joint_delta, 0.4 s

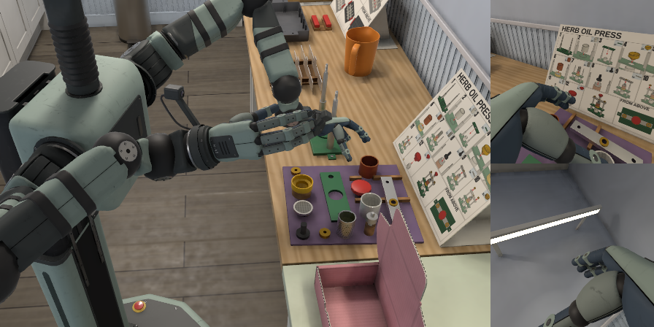R joints 143 61 73 140 36 62 31, 476 -136 604, 70 70 11, 61 -67 42, 81, tips 13 -10 103, 18 89 104, 3 90 105, -11 90 102. L joints 126 39 26 117 45 51 64, 570 316 207, 72 -26 -64, -34 -94 0, 79, tips 13 7 104, 20 -83 105, 5 -86 105, -9 -34 56. Torso joints 785. Base. Camera 584 -730 1032, -21 73 -65, 96 27 -1

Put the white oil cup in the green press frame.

R500501500501500500500500 L330448474398362571470485t500485501i500508500m500508500r500500498 B500500500
